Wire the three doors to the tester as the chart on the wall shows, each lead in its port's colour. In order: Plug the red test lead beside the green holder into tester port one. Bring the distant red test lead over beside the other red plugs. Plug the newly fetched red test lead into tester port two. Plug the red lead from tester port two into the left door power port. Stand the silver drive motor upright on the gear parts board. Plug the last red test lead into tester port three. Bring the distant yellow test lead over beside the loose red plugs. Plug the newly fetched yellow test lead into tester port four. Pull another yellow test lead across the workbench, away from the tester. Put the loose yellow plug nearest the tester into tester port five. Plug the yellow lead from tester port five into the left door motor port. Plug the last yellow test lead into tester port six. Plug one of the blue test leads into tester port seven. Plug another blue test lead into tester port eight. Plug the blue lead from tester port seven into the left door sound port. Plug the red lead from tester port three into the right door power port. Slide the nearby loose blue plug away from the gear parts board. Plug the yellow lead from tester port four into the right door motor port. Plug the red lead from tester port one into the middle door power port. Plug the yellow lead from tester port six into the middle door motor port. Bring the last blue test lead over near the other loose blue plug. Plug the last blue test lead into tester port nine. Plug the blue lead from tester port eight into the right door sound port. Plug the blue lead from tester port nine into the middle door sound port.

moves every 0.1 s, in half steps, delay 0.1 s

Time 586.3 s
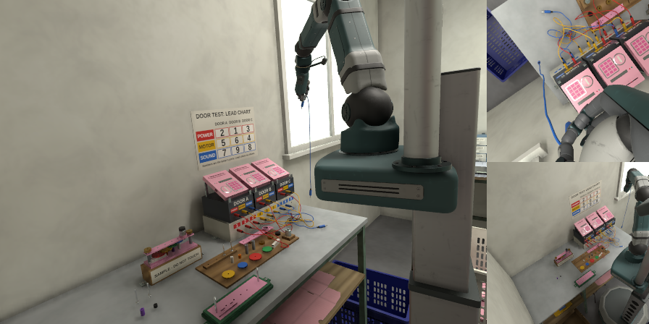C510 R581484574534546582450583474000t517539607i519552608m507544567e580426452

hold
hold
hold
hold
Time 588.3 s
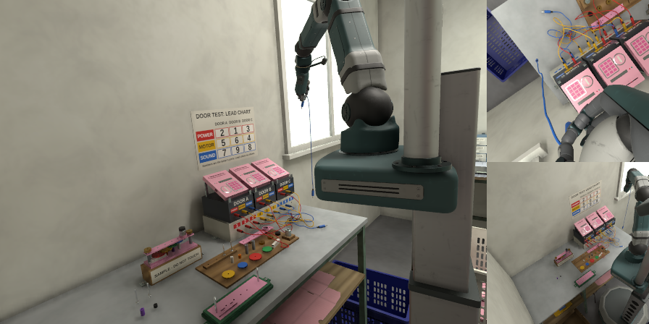C510 R581485574534546582450583474000t517539607i519552608m507544567e580426452

R492546494500498500500
R489558491
R492562488497498500500
R498562486494500500500
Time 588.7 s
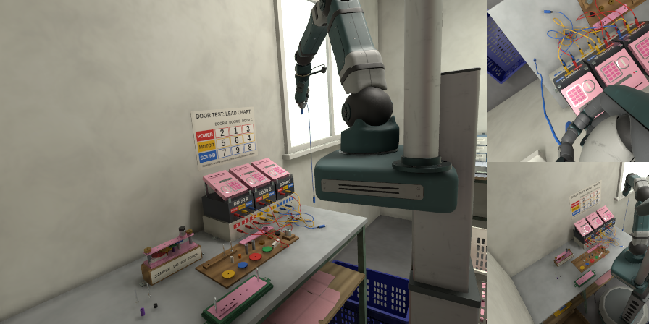C510 R580496572533547582450582473000t517539607i519552608m507544567e580426453

R511562480492502499500
R526564475486504499500
R539564469480508499500
R549562465476510500500
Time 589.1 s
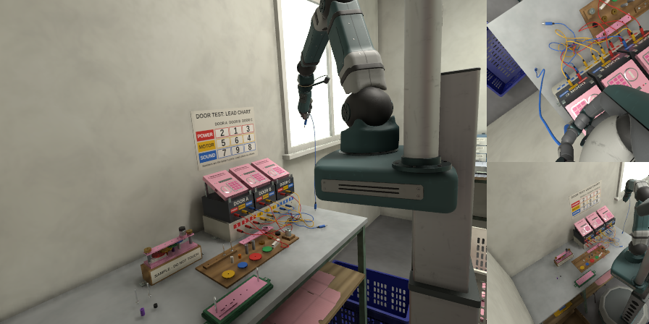C510 R586511566536555575449579466000t517539607i519552608m507544567e581427455

R552562462476510500500
R555564463476510500500
R554564461474510501500
R554566461474510501500
